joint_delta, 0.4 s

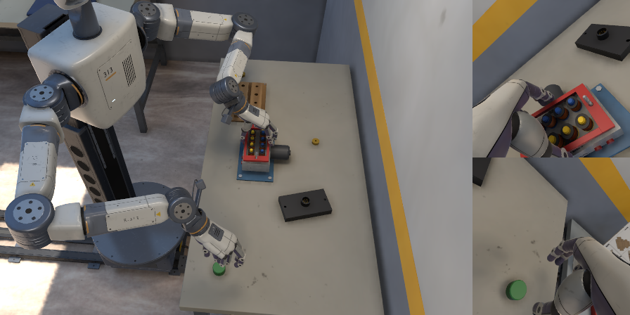R joints 85 57 -95 101 55 -56 42, 615 -283 103, 2 -14 -99, 98 20 -1, 69, tips 15 7 124, 24 89 125, 6 92 125, -10 40 66, -22 39 60. L joints 70 43 -84 121 34 -93 96, 519 154 89, 4 -1 -100, -94 -34 -3, 84, tips 16 2 125, 24 -97 127, 6 -96 125, -10 -43 56, -22 -42 51. Torso joints 722. Base. Camera 877 -721 1144, -28 57 -77, 89 45 0

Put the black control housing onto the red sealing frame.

R442540496454635657308482t500508500i500492500m500490500r500500500l500500500 L549516534481577583335508t500504500i500497499m500494500r500502506l500502505 B500500500
